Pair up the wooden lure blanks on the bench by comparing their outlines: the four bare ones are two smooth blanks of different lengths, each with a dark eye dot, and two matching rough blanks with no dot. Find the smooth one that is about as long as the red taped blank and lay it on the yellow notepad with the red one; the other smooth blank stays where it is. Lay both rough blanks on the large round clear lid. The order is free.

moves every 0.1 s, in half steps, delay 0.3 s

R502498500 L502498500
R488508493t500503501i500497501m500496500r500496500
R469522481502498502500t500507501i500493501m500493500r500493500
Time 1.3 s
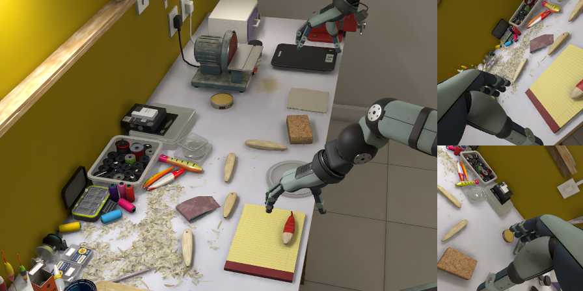C536 R562655565501600499403501526081t513490603i518589604m503590605r489590602e648602583 L535680447500600500597500474081t513510603i518411604m503411605r489410602e598608389

R447536470t500510501i500490501m500490500r500490500
R430546459500496500500t500511500i500489500m500489500r500490500
R422554455500496500500t500511500i500490500m500489500r500489500
R420554455500496502500t500511500i500490500m500489500r500489500
R422554455500496502500t500506500i500497500m500498500r500494500
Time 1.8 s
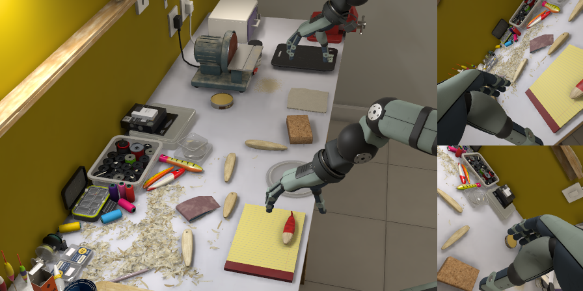C536 R551662559501600500403501524067t513499605i518578606m503580605r490580602e637602578 L535679447500600500597500474081t513510603i518411604m503411605r489410602e598608389

R422554457500496502500t501520498i500489499m500494499r500495500
R422554457500496502500t500502500i500499500m500498500r500499500
R422554457500496500500t500502500i500499500m500499500r500497500
R424556457500496500500t500494500i500501500m500498500
R426560457500496502500t500497500m500498500
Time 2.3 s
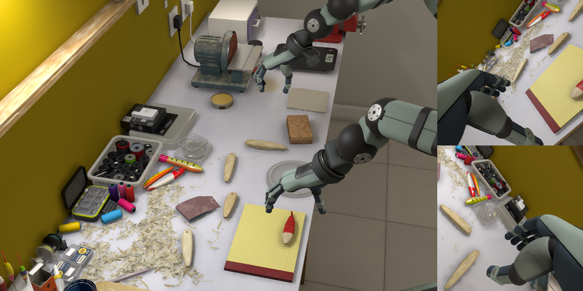C536 R529677547500600500402500520038t513517604i518566605m503569605r490569602e616610564 L535680447500600500597500474081t513510603i518411604m503411605r489410602e598608389

R432566461500496502500
R437574465
R449570472500498502500
R465560480500496502500
R482538489
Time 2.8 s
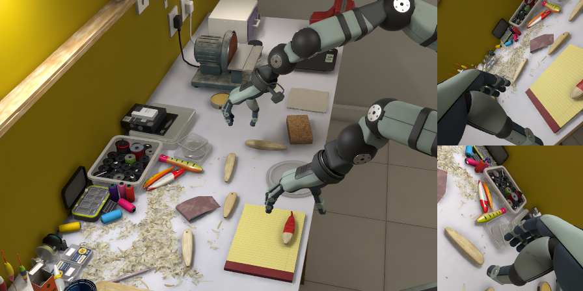C536 R509695536501600500402501517043t513512604i518567605m503567605r490567602e599628545 L535680447500600500597500474081t513510603i518411604m503411605r489410602e598608389

R496516498
hold
hold
hold
hold
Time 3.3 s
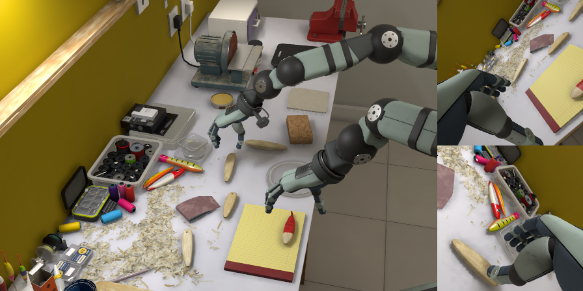C536 R503705533501600500401500515043t513512604i518567605m503567605r490567602e595639538 L535680447500600500597500474081t513510603i518411604m503411605r489410602e598608389

hold
R508498504
hold
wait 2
R504522504498500502500
R504546506
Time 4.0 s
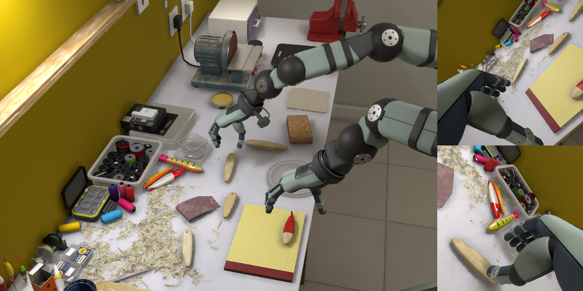C536 R503705533500600500401500516043t513512604i518567605m503567605r490567602e595638539 L535680447500600500597500474081t513510603i518411604m503411605r489410602e598608389

R506558506
R504558504
R504550502
R504540500
R504528500
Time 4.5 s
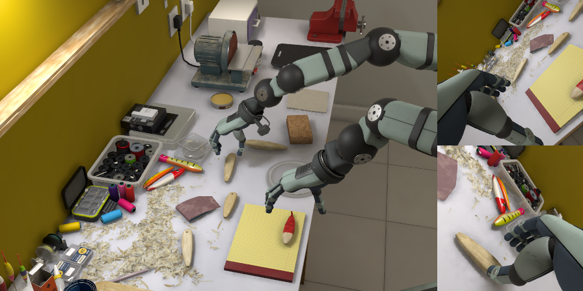C536 R503713534500600500401500516043t513512604i518567605m503567605r490567602e595643540 L535680447500600500597500474081t513510603i518411604m503411605r489410602e598608389

R504518502
R504508502
hold
hold
hold
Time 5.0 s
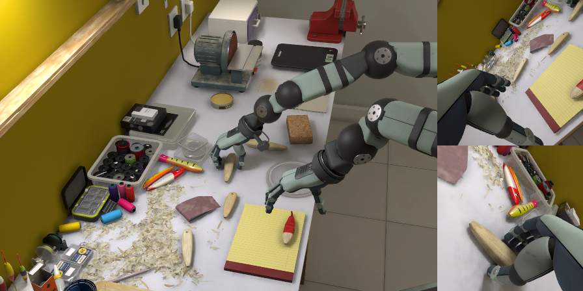C536 R503723534500600500401500516043t513512604i518567605m503567605r490567602e594650539 L535680447500600500597500474081t513510603i518411604m503411605r489410602e598608389

Rt500503500i500497500m500497500r500496500
R504500502t500505500i500495500m500495500r500495500
Rr500495500
R506502500500498500500t500504500i500495500m500495500r500495500
Rt500504500i500495500m500495500r500495500
R504502502500500500500t500504500i500495500m500495500r500495500
Rt500504500i500495500m500495500r500495500
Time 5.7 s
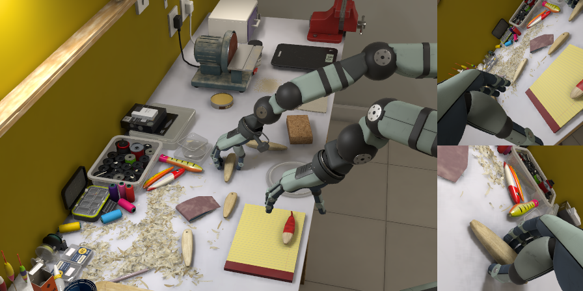C536 R503724534500600500401500515035t513515604i518563605m503563605r490563602e594650539 L535680447500600500597500474081t513510603i518411604m503411605r489410602e598608389

Rt500505500i500495500m500495500r500495500
Rt500505500i500495500m500495500r500495500
R504502500t500505500i500495500m500495500r500495500
Rt500501500i500495500m500495500r500495500
R504500500t500505499i500499499m500500499r500496500
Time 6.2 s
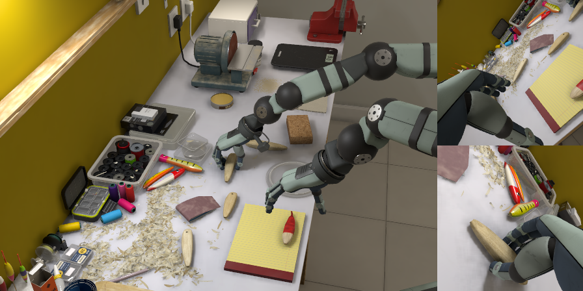C536 R503724534500600500401500515025t513518605i518555605m504555605r490555602e594651539 L535680447500600500597500474081t513510603i518411604m503411605r489410602e598608389

R504490500t501511498i500497499m500499499
R506476500500498500500t501517496i500495498m500498499r500498499
R510460502500490500500i500493498m500497499r500497499 L504498500
R518454501500482500500t500516496i499490497m500495498
R524458497500480500500m500494498e512458539
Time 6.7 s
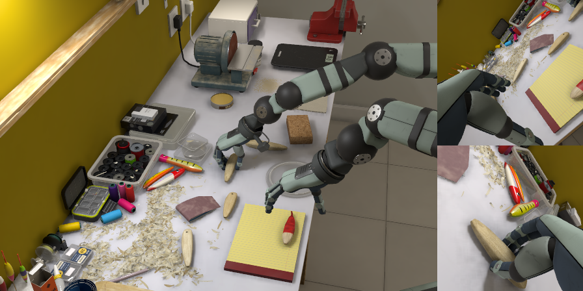C536 R503723534500600500401500515021t513520605i518553605m503554605r489551603e594648540 L535680447500600500597500474081t513510603i518411604m503411605r489410602e598608389

R528470495500482500500e512470539
R520484499500490500500i500491497r501496499
hold
hold
R504500500
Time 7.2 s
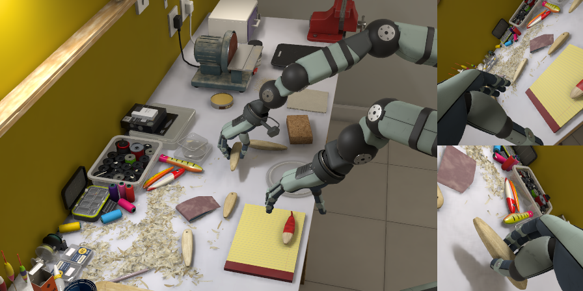C536 R508713533500600500400500500019t514521605i517553605m503553605r489550603e597638549 L535680447500600500597500474081t513510603i518411604m503411605r489410602e598608389

hold
Rt498515496m501496499
R506498500500496500500
R528498497500484500500
R552496492500472500500
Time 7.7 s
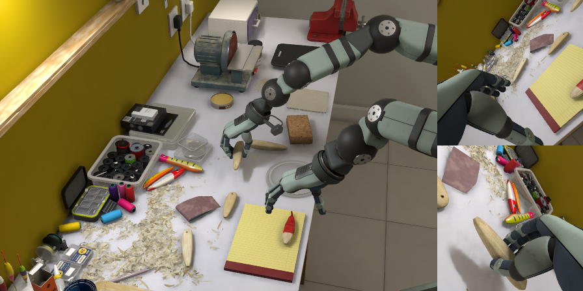C536 R509713533500600500400500500019t514521605i517553605m503552605r490550603e597638549 L535680447500600500597500474081t513510603i518411604m503411605r489410602e598608389

R565494489500466502500
R569496489500464500500
R569498489500464500500
R567498487498464500500
R567498487500464498500
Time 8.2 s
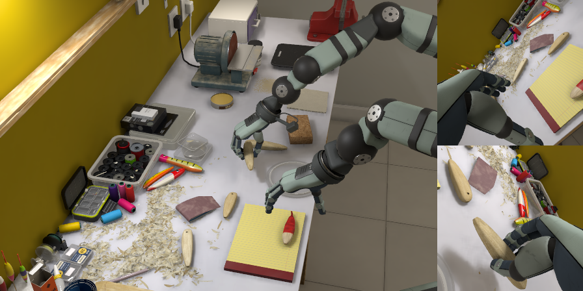C536 R519712531499600500402499479019t513521605i517552605m504553606r490550603e603631561 L535680447500600500597500474081t513510603i518411604m503411605r489410602e598608388

R567498489500464498500
R565498489500462500500
R565502489500462500500e523498531
R561514489500464498500
R550528490500466498500
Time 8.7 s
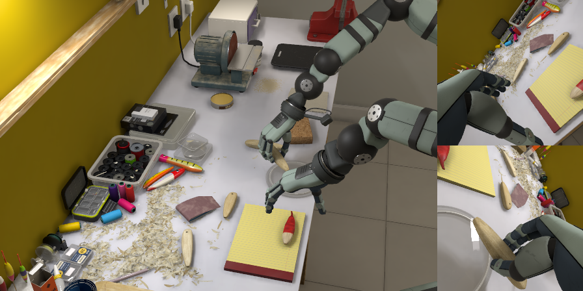C536 R537712527500600500415500447019t513521605i517552605m504553606r490550603e611625571 L535680447500600500597500474081t513510603i518411604m503411605r489410602e598608389

R530540495500472500500
R510542498498482500500
R502532500
R502520500500498500500
R502508500
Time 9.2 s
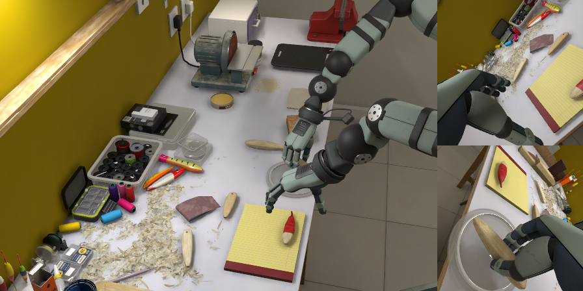C536 R549719525500600500435500424019t513521605i517552605m504553606r490550603e612629575 L535680447500600500597500474081t513510603i518411604m503411605r489410602e598608389

Rt498515496i500492498m500496498r500495498
hold
hold
Rt499508498i500496499m500498499r501498499
Rt500501500i500500499m500500501r501500500
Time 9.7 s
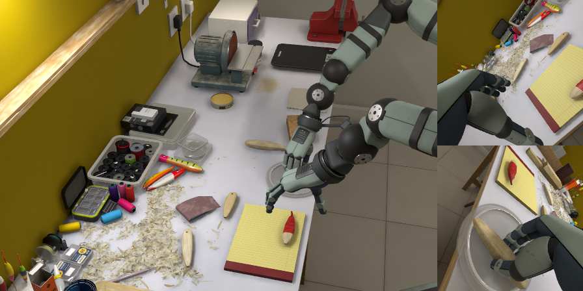C536 R549722525500600499437499422019t513521605i518552605m504552605r489550603e611631575 L535680447500600500597500474081t513510603i518411604m503411605r489410602e598608389

Rt500499500i500501500m500501500r500501500
Ri500501500m500501500r500501500
Rt500499500i500501500m500502500r500501500
Rt500499500i500501500r500502500
Rt500495500i500506500m500506500r500505500
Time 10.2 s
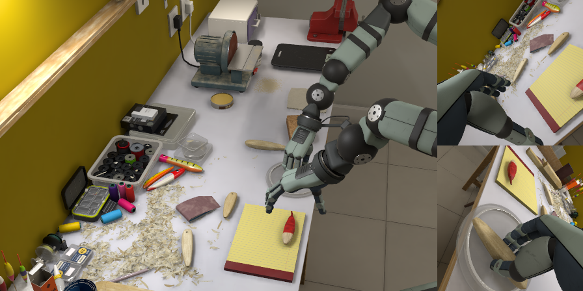C536 R549722525500600499437499422021t513520605i518554605m504553606r490551603e611631575 L535680447500600500597500474081t513510603i518411604m503411605r489410602e598608389

Rt499491500i499511500m500512500r500509499
Rt499489499i499514499m500514499r500509499
Rt499490499i499512499m500512499r500510499
Rt499493499i500508499m500508499
Rt500499500i500502500m500502500
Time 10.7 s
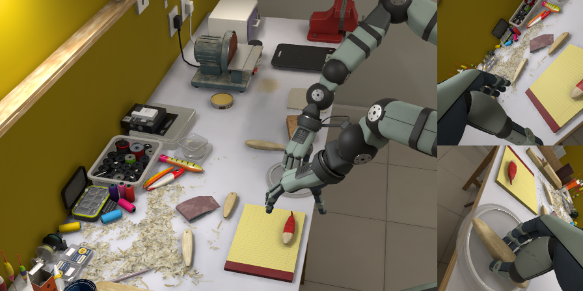C536 R549722525500600499437499422033t513515604i518561605m504561605r490558602e611631575 L535680447500600500597500474081t513510603i518411604m503411605r489410602e598608389

Rt500505501i501497501r500501500
Rt501512500i500493500m500497500
Rt501517499i500490500m500495500
Rt501515498
R502488500t501512498i500493500m500495500
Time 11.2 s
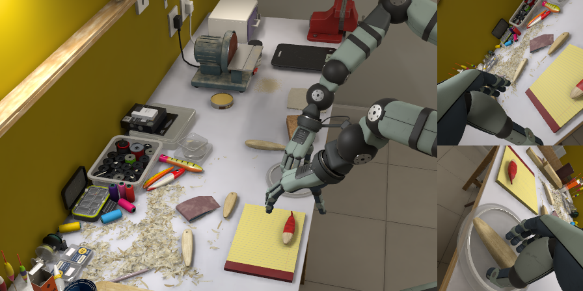C536 R549723525500600499437499422047t512510604i517569605m504570605r489566602e611631575 L535680447500600500597500474081t513510603i518411604m503411605r489410602e598608389

R502466500t500503500i500497500m500496500
R500442502502496500500t499488502i500505501m500500501
R498426506502490500500t499485502i501507501
R487430523500482500500t499488501
R470448551500476500500t500496500i500502500
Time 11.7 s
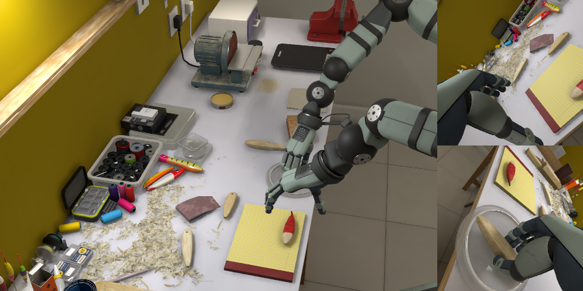C536 R549718525500600500437500422024t513525603i517560605m504563604r489566602e613626575 L535680447500600500597500474081t513510603i518411604m503411605r489410602e598608389

R455470570500474498500
R451488578500474498500
R451496578500474500500
R451498576500474500500
R455498568500478500500
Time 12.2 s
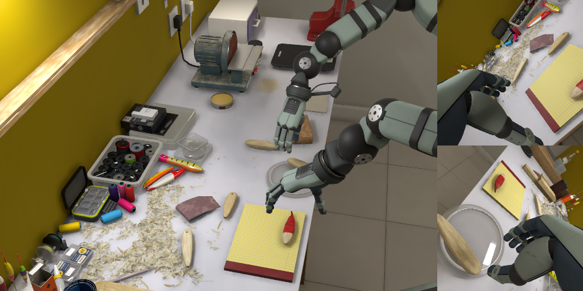C536 R541704537501600500454500411040t512513604i518566606m504565605r489566602e612625573 L535680447500600500597500474081t513510603i518411604m503411605r489410602e598608389

R464498554500482500500
R478496537500488502500
R493496518500494502500
hold
hold
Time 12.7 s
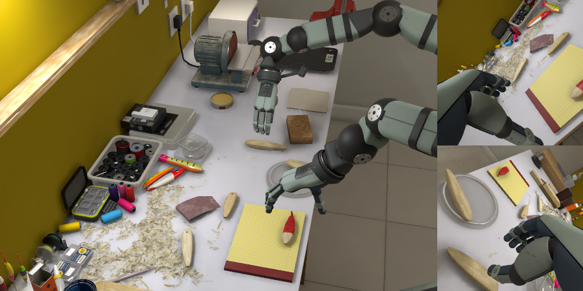C536 R529705555501600500473500404040t512513604i517566606m504565605r489566602e603641566 L535680447500600500597500474081t513510603i518411604m503411605r489410602e598608389

hold
hold
hold
R504500498
hold
R504498498
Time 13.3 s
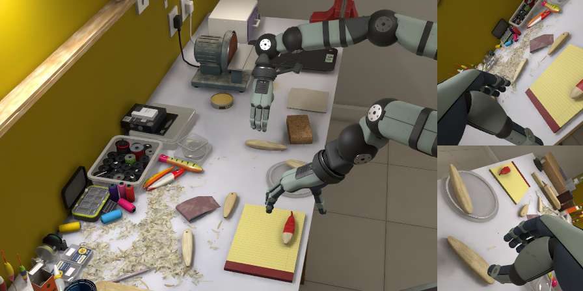C536 R528704556500600500474500403040t512513604i517566606m504565605r489566602e602642566 L535680447500600500597500474081t513510603i518411604m503411605r489410602e598608389

hold
hold
R506522502t500499500i500501500m500502500r500502500
R508548502i500502500
R508560502
R506556502
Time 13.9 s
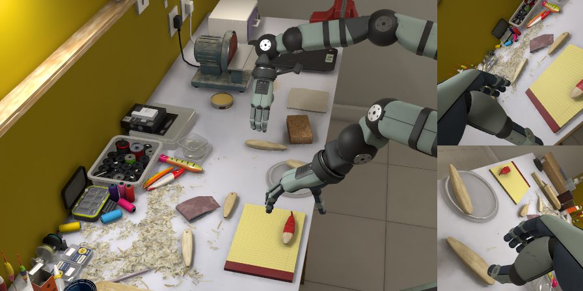C536 R528706556500600500474500403040t512513604i517566606m504565605r489566602e602643566 L535680447500600500597500474081t513510603i518411604m503411605r489410602e598608389

R504548500
R504538500
R504528498
R504518498
R504508498
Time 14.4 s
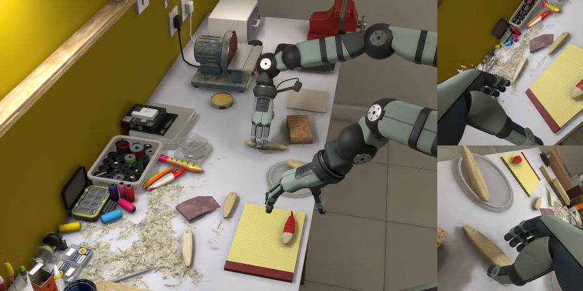C536 R529720556500600500474500403042t512512604i517567606m504567605r489567602e601651566 L535680447500600500597500474081t513510603i518411604m503411605r489410602e598608389

hold
hold
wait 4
R506496500
hold
hold
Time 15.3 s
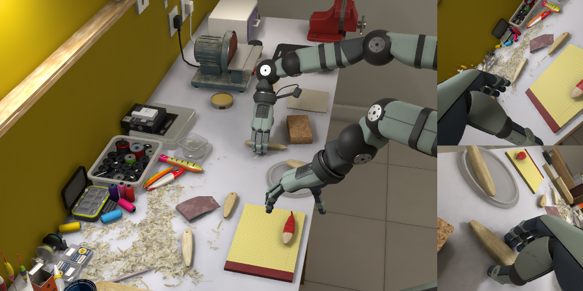C536 R529723556500600500474500403042t512512604i517567606m504567605r489567602e601655565 L535680447500600500597500474081t513510603i518411604m503411605r489410602e598608389

hold
R504496498t500504500i500496500m500496500r500497500
Rt500505500i500495500m500495500r500495500
R504496500t500505500i500495500m500495500
Rt500504500i500494500m500495500r500495500
Rt500504500i500494500m500495500r500495500
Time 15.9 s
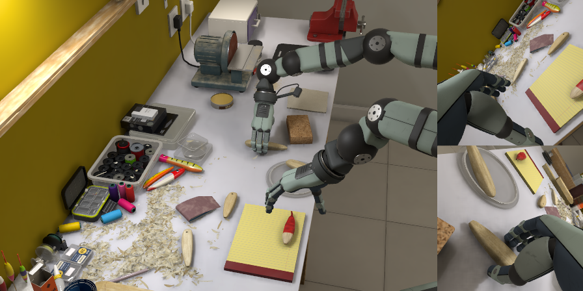C536 R529723556500600500474500403039t512513604i517566606m504565605r489566602e601654565 L535680447500600500597500474081t513510603i518411604m503411605r489410602e598608389

Rt500504500i500494500m500495500r500495500
Rt500504500i500494500m500495500r500495500
Rt500504500i500494500m500495500r500496500
Rt500502500i500494500m500497500r500495500
Rt500503499i500497499m500499499r500494500
